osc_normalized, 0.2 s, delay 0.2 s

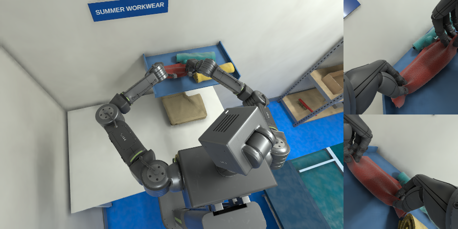R 646 -74 422, 18 13 -98, 97 11 19, 5, tips 14 27 105, 19 43 106, 3 46 106, -10 40 102, -23 40 91. L 652 81 422, 19 -8 -98, -97 12 -20, 4, tips 11 -25 106, 19 -40 105, 3 -43 106, -11 -39 103, -23 -40 92. Base. Camera -14 216 1214, 44 -15 -88, -22 -97 6

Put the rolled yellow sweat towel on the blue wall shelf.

[0.042, 0.003, 0.046, -0.002, 0.046, 0.008, 1.00, 0.000, 0.000, 0.000, 0.000, 0.000, 0.000, 0.000, 0.000, 0.000, 0.000, 0.000, 0.000, 0.000, 0.000, 0.000, 0.046, 0.001, 0.044, 0.000, 0.052, 0.001, 1.00, 0.000, 0.000, 0.000, 0.000, 0.000, 0.000, 0.000, 0.000, 0.000, 0.000, 0.000, 0.000, 0.000, 0.000, 0.000, 0.000, 0.000, 0.000]
